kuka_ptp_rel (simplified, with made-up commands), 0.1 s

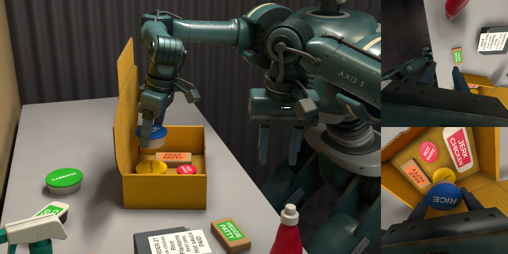R joints 94 21 -88 100 -96 98 -63, 457 -59 120, 16 -13 -98, 63 78 1, 76. L joints 99 72 -74 123 109 -107 -61, 339 287 202, -2 -6 -100, 90 -44 1, 40. Torso joints 268. Base. Camera 768 888 577, -36 -84 -40, -92 40 0

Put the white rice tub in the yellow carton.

R: PTP_REL {A1 -0.92, A2 -0.12, A3 -0.67, A4 -0.61, A5 -1.05, A6 -0.90, A7 -0.42}
R: GRIP(72.7)
L: PTP_REL {A1 -0.01, A2 -0.06, A3 -0.02, A4 -0.07, A5 -0.02, A6 -0.01, A7 -0.01}
